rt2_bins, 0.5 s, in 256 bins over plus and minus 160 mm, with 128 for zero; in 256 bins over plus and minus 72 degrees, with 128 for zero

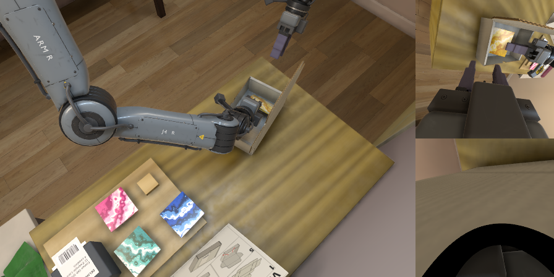R 398 6 72, 1 76 -64, -1 -64 -76, 7. L 378 168 159, 0 -53 -85, -1 -85 53, 40. Base. Camera 525 -438 814, -25 33 -91, 84 53 -4

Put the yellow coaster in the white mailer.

0 129 132 124 130 129 129 255 128 128 128 128 128 128 147 128 128 128
